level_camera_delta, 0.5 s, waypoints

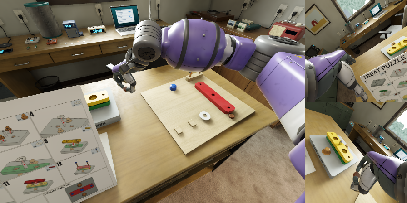R -102 312 370, 0 100 0, -77 0 63, 8, tips 18 30 107, 18 62 109, 6 44 64, -10 43 57. L -512 91 44, 0 100 0, 46 0 -89, 96, tips 15 12 123, 21 -106 124, 4 -106 125, -13 -107 122. Base. Head -27 45. Camera 439, 0 71 70, 100 0 0

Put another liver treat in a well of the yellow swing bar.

R382502505501487500492t500503498i501495497m500500500r500500500 L500500500500500500500 B499500500
